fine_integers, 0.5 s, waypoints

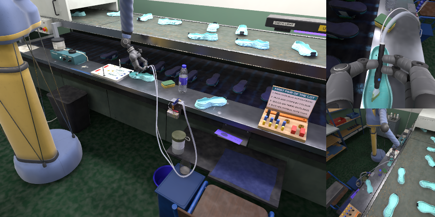R 277 -873 835, -25 -58 -77, -91 42 -3, 6, tips 0 -16 158, 15 12 159, -15 12 160. Base. Camera -1388 -1117 1562, 83 4 -55, 6 -100 1
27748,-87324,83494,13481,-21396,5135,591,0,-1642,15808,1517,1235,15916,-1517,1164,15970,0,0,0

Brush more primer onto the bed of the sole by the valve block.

26173,-86850,85960,13732,-21987,5455,0,0,39,14694,1517,-446,14759,-1517,47,15517,-6,-6,-10
